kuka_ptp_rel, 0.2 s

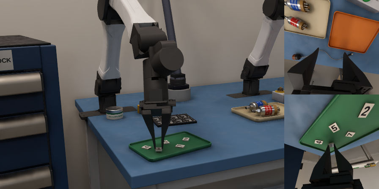R joints 4 24 99 33 100 25, 485 -280 22, 40 -14 -90, 38 93 2, 14. L joints 0 27 73 83 88 0, 397 294 117, -4 -3 -100, 0 100 -3, 75. Camera 1193 -560 310, -92 32 -21, 33 94 -4

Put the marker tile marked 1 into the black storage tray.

R: PTP_REL {A1 2.38, A2 -8.77, A3 7.25, A4 0.20, A5 0.03, A6 0.55}
R: GRIP(12.5)
